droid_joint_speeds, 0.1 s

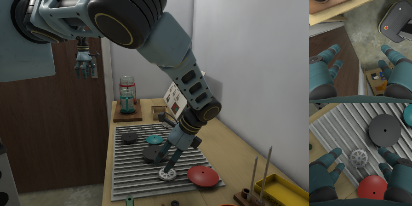R joints 64 97 -106 97 -58 55 145, 277 -435 843, -4 47 -88, 97 22 7, 71, tips 19 -44 131, 19 43 132, -19 49 131, -19 -44 132. L joints 84 64 -88 109 -93 88 -105, 451 277 1000, 0 0 -100, -87 -50 0, 80, tips 19 48 131, 19 -48 131, -19 -48 131, -19 48 131. Torso joints 760. Base. Camera -158 -746 1201, 73 61 -32, 64 -77 -1

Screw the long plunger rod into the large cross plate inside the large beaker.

[0.12, 0.19, 0.29, -0.07, -0.25, 0.39, -1.28, 0.31, 0.000, 0.000, 0.000, 0.000, 0.000, 0.000, 0.000, 0.000, 0.000, 0.000, 0.000, 0.000, 0.00, -0.01, 0.00, -0.01, 0.00, 0.00, 0.00, 0.28, 0.000, 0.000, 0.000, 0.000, 0.000, 0.000, 0.000, 0.000, 0.000, 0.000, 0.000, 0.000, 0.000, 0.000, 0.000, 0.00]
